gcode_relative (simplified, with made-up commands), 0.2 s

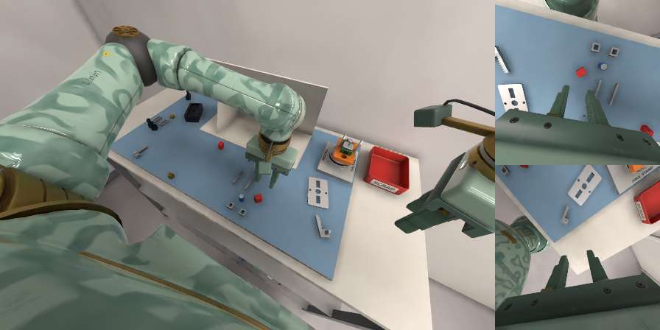R 368 -140 209, 0 0 -100, 93 -37 0, 36. L 392 120 80, -12 -1 -99, 0 100 -1, 32. Base. Head 30 52. Camera 152 38 465, 53 31 -79, 50 -86 0

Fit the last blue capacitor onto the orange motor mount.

T2 G91 G1 X-32.8 Y26.4 Z-9.4 A0.1 B3.8 C-0.1 S31.9
